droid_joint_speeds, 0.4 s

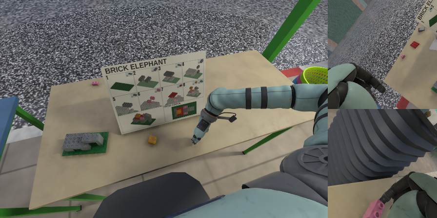R joints 44 75 -72 115 125 -65 -71, 288 -243 34, 0 -1 -100, -53 85 -1, 15, tips 13 20 104, 13 58 105, 5 36 58. L joints 147 131 -109 126 133 -97 39, 332 396 410, 0 0 -100, -96 29 0, 28, tips 13 -11 104, 13 -67 105, 5 -37 62. Torso joints 269. Base. Camera 114 -23 605, 53 -19 -83, -29 -96 3

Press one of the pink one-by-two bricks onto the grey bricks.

[0.41, -0.57, -0.06, 0.03, -0.49, 0.24, 1.17, 0.99, 0.000, 0.000, 0.000, 0.000, 0.000, 0.000, 0.000, 0.000, -0.006, 0.00, 0.00, 0.01, 0.01, 0.00, -0.01, 0.01, 0.65, 0.000, 0.000, 0.000, 0.000, 0.000, 0.000, 0.000, 0.000, 0.000, 0.000, 0.000, 0.000, 0.000]
